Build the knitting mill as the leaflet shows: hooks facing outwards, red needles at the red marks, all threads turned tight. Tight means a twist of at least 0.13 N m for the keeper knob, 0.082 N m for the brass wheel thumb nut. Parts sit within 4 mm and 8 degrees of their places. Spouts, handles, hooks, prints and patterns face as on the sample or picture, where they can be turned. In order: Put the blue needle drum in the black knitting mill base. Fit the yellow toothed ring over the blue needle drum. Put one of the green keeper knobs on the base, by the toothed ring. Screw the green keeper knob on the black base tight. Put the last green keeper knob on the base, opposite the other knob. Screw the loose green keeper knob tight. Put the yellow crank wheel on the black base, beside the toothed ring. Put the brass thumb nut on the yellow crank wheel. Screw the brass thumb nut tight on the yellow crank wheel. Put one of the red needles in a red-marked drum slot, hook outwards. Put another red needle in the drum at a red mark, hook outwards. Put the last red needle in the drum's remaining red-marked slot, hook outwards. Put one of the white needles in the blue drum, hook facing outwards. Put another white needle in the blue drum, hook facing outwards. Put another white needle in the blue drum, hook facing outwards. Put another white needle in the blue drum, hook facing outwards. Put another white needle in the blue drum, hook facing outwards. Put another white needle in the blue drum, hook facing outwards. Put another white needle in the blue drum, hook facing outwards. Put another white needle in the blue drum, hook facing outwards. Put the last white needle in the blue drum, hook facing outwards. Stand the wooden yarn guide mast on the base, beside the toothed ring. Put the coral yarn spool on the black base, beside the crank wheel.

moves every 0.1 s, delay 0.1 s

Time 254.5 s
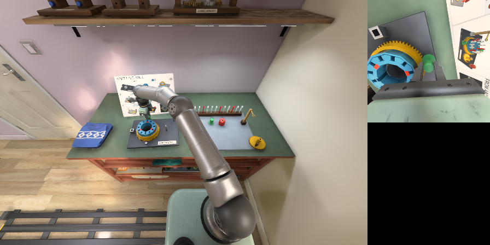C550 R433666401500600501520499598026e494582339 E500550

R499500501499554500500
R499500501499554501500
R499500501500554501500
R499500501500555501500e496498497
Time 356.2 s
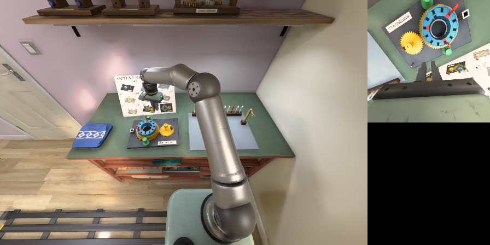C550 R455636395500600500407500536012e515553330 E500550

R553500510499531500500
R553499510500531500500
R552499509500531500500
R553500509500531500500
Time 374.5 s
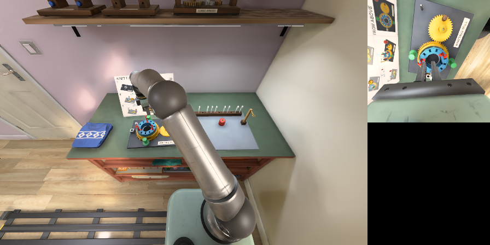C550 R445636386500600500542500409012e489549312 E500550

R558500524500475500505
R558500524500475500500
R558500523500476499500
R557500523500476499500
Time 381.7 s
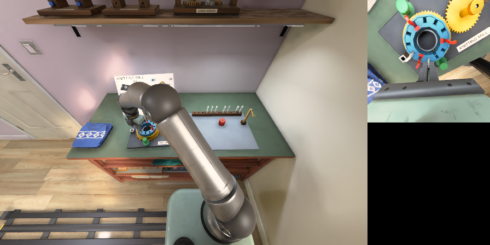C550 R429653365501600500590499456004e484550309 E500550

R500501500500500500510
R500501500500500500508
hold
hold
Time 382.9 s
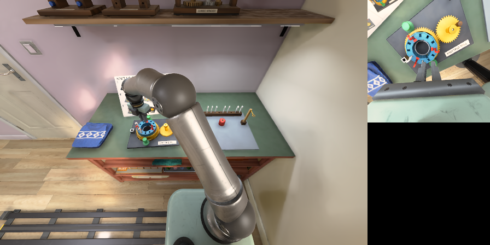C550 R442637371501600500592499461012e494542307 E500550

R555500527500493500500
R556500527500493500500
R556500527500493500500
R556500526500494500500
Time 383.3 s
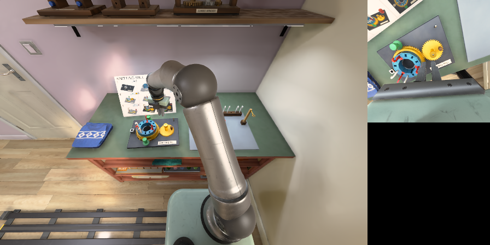C550 R466636383501600500596499471012e506539312 E500550

R555500526500494500505
R555500527500493500500
R556500527501493500500
R556500526501493500500
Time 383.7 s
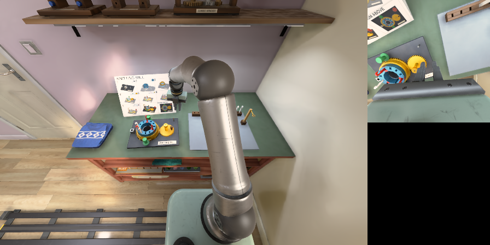C550 R491636395500600500598500481017e516540317 E500550

R556500526500493499500
R555500527500494499500
R555500527500494500500
R556499526500493500500
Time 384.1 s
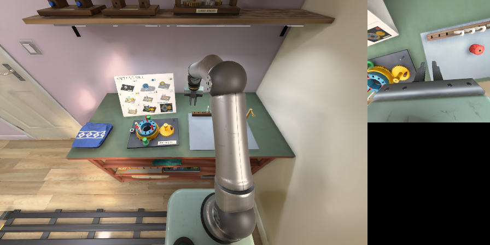C550 R515636407501600500600499492017e526543324 E500550

R552505524500493500500
R546514522500494500500
R533520516
R516523508501499500500
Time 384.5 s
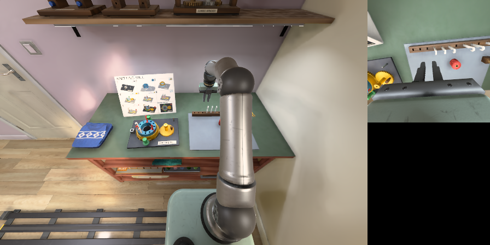C550 R538639418500600500600500502017e537552332 E500550

R504518502501499500500
hold
R500502500
hold
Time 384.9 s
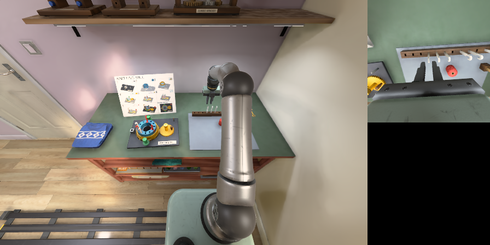C550 R543646420500600500600500503017e539556335 E500550

hold
R500507500
R500513500500499500500
R500518500
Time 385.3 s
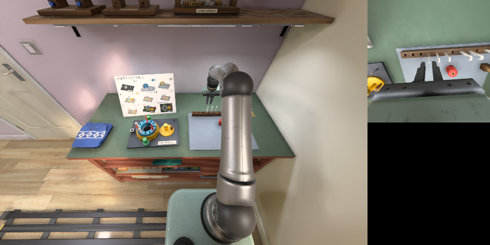C550 R542647420500600500600500503017e539556335 E500550

R500519500
R500518500
R500515500
R500508500
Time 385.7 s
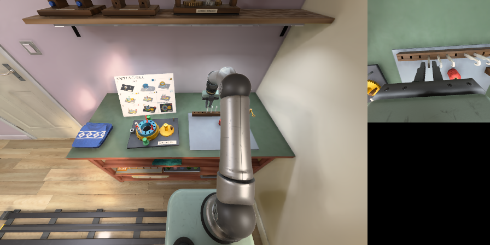C550 R542655420500600500600500504017e539559337 E500550

hold
hold
R500500500500500500483
hold
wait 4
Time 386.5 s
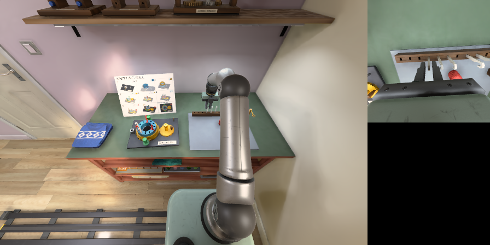C550 R542657420500600500600500504017e539560338 E500550

hold
hold
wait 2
R500488500
R499475499
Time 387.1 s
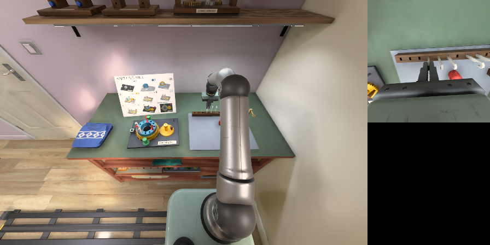C550 R542657420500600500600500504004e539560338 E500550

R495459498500502500500
R487451497500506500500
R471455492500514500500
R456468486499522500500
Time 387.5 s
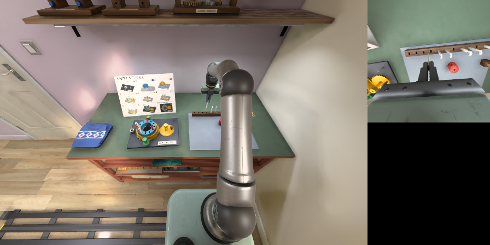C550 R538639419500600501600500497004e538553333 E500550

R446481484499526499500
R443490483500528500500
R441493482500529500500
R442494482500529500500
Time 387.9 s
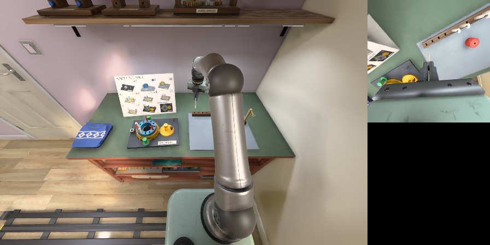C550 R515631411500600500591500458004e525546326 E500550

R441494482500529500500
R441493482500529501500
R442493483500529501500
R442493483500529500500
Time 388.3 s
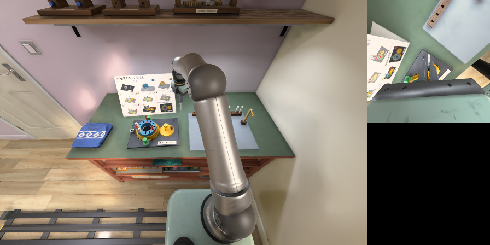C550 R489628403500600500564500423004e512543320 E500550

R442493482500529500500
R441494482500529500500
R441494483500530500500
R441494483500530500500
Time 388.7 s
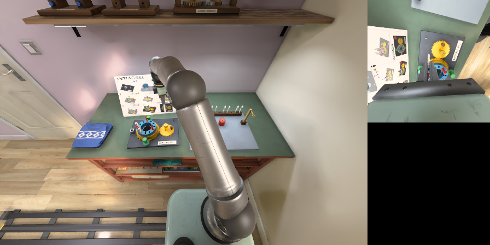C550 R463625395500600500525500403004e499545315 E500550

R441493482500529501500
R443495482500528501500
R445502483500528500500
R450510485500525500500
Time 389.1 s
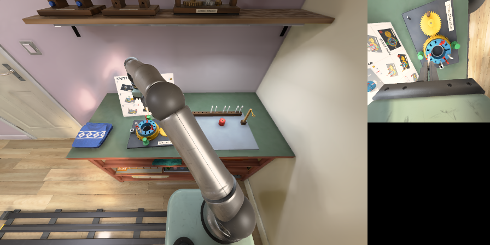C550 R437623387500600500481500402004e486550311 E500550

R463524489500518500500
R477533493500512501500
R489533497500506501500
R497525499500502500500
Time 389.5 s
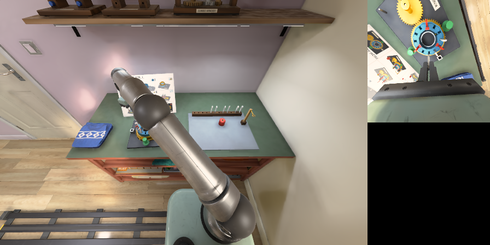C550 R423634383500600500458500409004e476559311 E500550

R500514500
hold
hold
hold
R500503501
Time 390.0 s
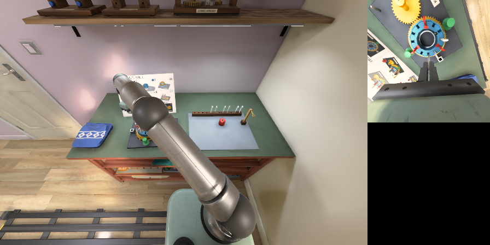C550 R423639383500600500457500410004e474561311 E500550

R501507501
R501512501
R500515500
R500520500
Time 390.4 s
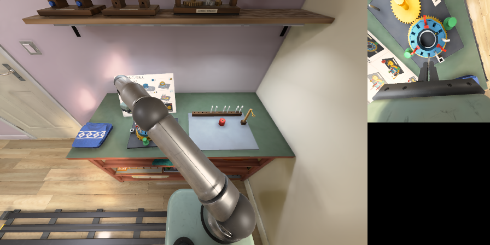C550 R423642383500600500457500410004e474562312 E500550

R500524500
R500522501
R500517501
R500509500
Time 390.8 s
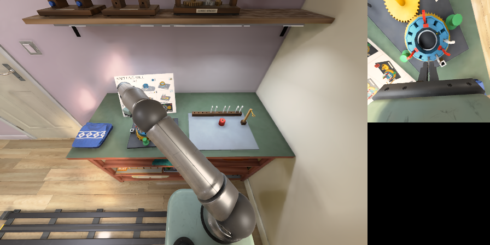C550 R423651383500600499457500410004e473566313 E500550

R500503500
hold
hold
R500501500500500500510
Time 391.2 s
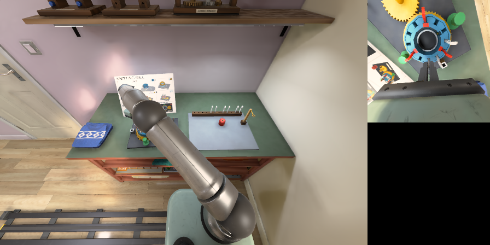C550 R423653383500600500457500410004e472566313 E500550

R500501500500500500508
R500500500
hold
R500494500
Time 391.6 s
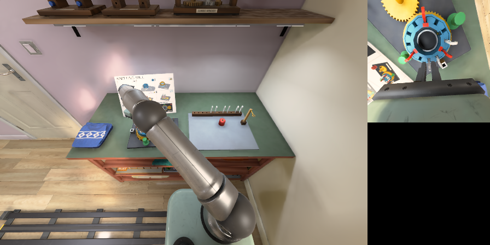C550 R423653383500600500457500410012e472566313 E500550

R500484500
R505471502500498500500
R515461504500493500500
R530465508500487500500
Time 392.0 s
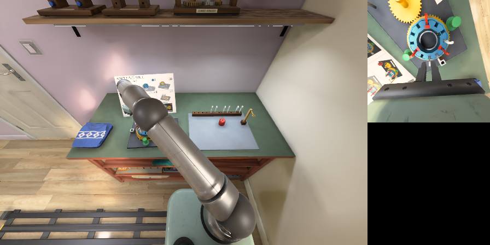C550 R425644384500600500459500409012e474564312 E500550

R545480512500480500500
R554493516500475500500
R557498516500473500500
R557499516500474500500
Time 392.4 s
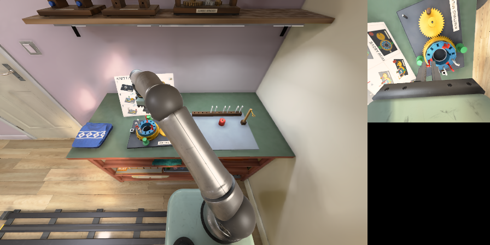C550 R445636389500600500490500400012e485553313 E500550

R557500516500474500500
R557500516500474500500
R557500516500473499500
R557499516500473499505
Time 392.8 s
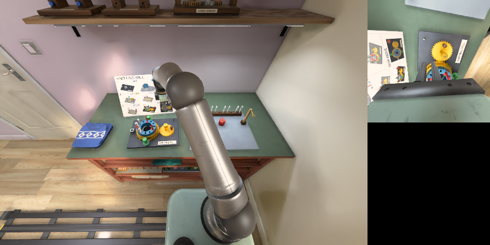C550 R470636397500600500530500405012e498547317 E500550

R557500516500474500500
R557500516500474500500
R557499516500473500500
R556499516500473500500
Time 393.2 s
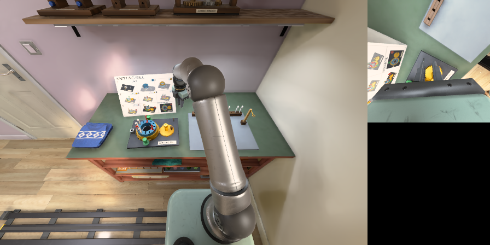C550 R495636404500600500565500424017e512544321 E500550

R557500516500474500500
R557501516500474499500
R557500516500474500500
R557499516500474500500
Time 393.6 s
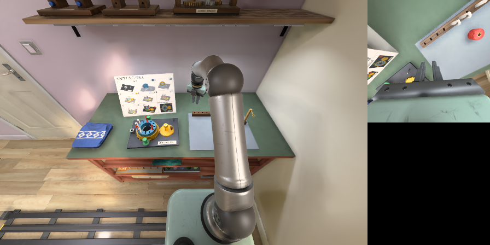C550 R520636411500600500590500456017e525546326 E500550

R557500516500473500500
R553505515500475500500
R546514513500479500500
R532521509500485499500
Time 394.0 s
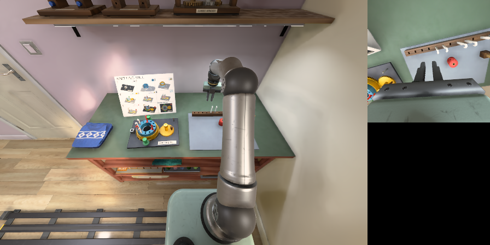C550 R544638418499600500600501492017e539551331 E500550

R515523505500493499500
R504517502500498500500
R501508500
hold
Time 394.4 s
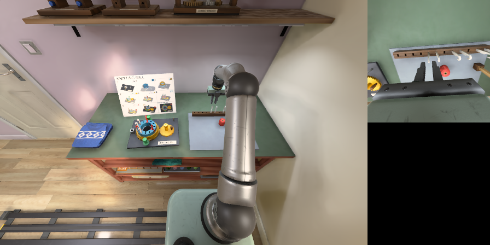C550 R551646420500600499600500503017e544556335 E500550

hold
hold
R499507500500499500500
R499514500500498500500
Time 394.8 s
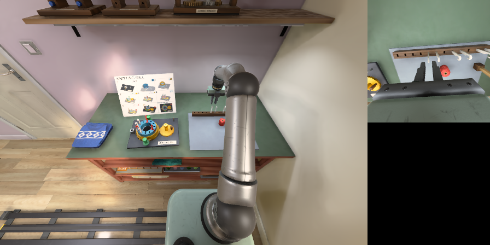C550 R551646420500600500600500503017e544556335 E500550

R499519501
R500519500
R500518500
R500514500
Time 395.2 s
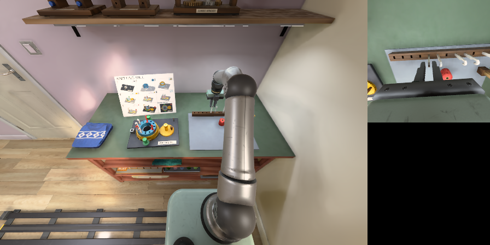C550 R550654420500600500600500504017e544559337 E500550

R500508500
hold
hold
R500500500501499500483
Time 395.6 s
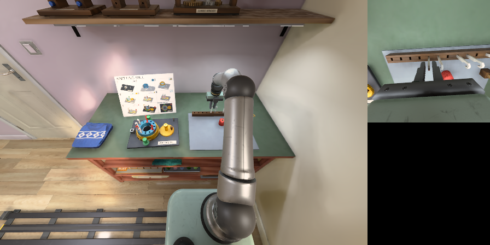C550 R550657420500600500600500504017e544561338 E500550

hold
R500500500500500500500
hold
hold
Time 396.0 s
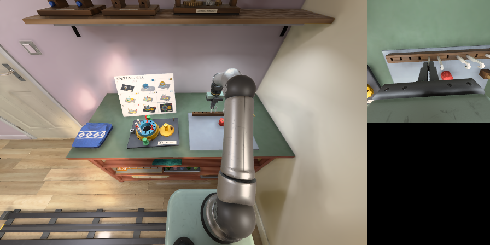C550 R550657420500600500600500505004e544560338 E500550

hold
R500490500
R499477499
R496462498
R491454496
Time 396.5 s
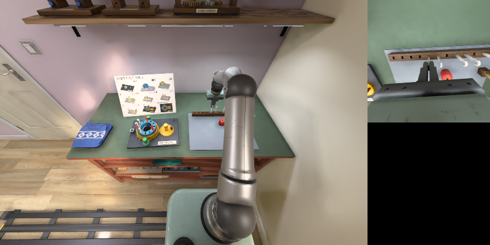C550 R550652420500600500600500505004e544558336 E500550

R478456490
R464465483
R454478478
R450489475
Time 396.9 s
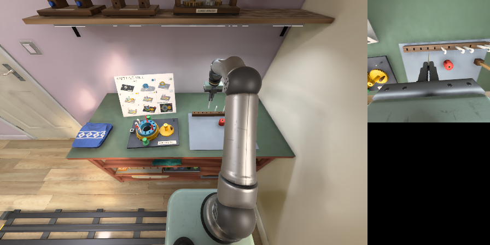C550 R541634415500600501600500505004e539548329 E500550

R448494475
R448494475499499500500
R448494475
R449494475
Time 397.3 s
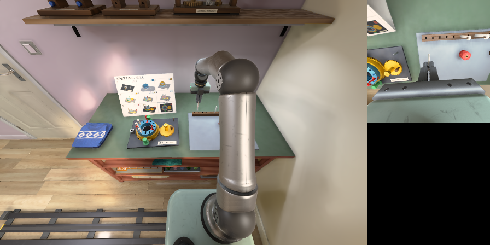C550 R518630404500600500600500506004e530540320 E500550

R449493475
R448493475
R448494475
R448494475500499500500
